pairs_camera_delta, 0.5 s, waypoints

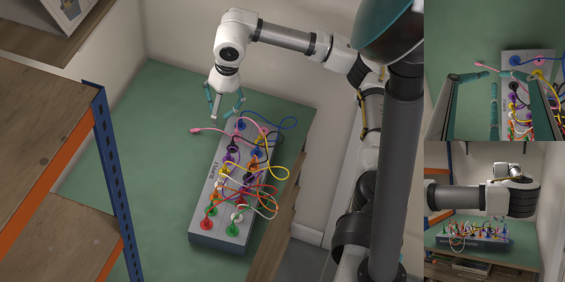R 18 -68 1778, -10 57 82, 66 65 -38, 26, tips 0 -20 200, 17 10 200, -17 9 200. Base. Camera 1486, -1 -61 -79

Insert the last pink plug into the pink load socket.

position x=-53 y=+26 z=+79 rotation rx=+6.2 ry=-18.6 rz=-16.8 thumb thumb_x=+0 thumb_y=+0 thumb_z=+0 index index_x=+1 index_y=+0 index_z=+0 middle middle_x=-1 middle_y=+0 middle_z=+0 | base forward=+0 left=+0 turn_left=+0.0
